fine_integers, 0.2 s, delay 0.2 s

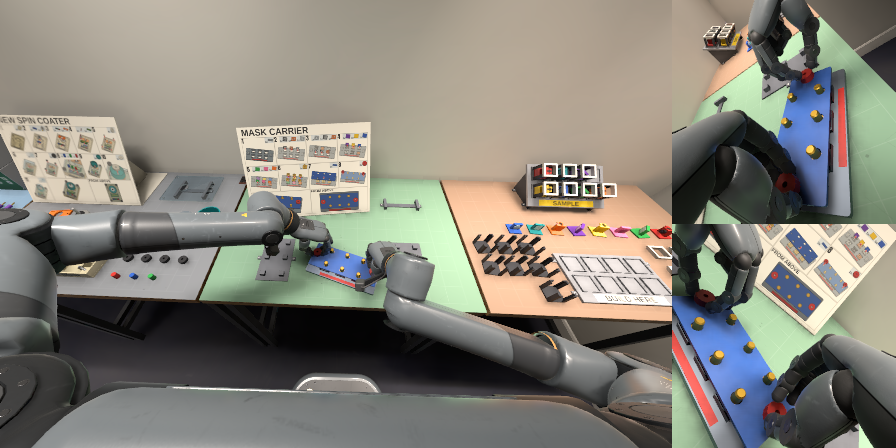R 417 -96 57, 3 1 -100, 99 13 3, 16, tips 20 32 123, 25 60 123, 6 69 125, -14 43 56. L 478 68 43, 0 -1 -100, -25 97 -1, 16, tips 17 -30 123, 25 -63 124, 6 -63 125, -14 -43 57. Base. Camera 125 2 620, 62 2 -78, 3 -100 0
41744,-9587,5668,20606,23503,379,1614,1990,3216,12250,2474,6025,12317,560,6933,12482,-1360,4321,5618,47832,6850,4250,-3888,31172,-176,1613,1670,-3049,12281,2499,-6325,12418,560,-6299,12473,-1356,-4290,5675,0,0,0

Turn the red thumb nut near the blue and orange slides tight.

41784,-9477,6216,20572,23534,370,3700,1784,2076,12352,2621,7324,12439,560,7446,12480,-1344,4121,6415,47854,6802,4234,-3918,31176,-188,117,2175,-5965,11079,2408,-4707,11889,560,-5005,11937,-1347,-4299,5677,0,0,2
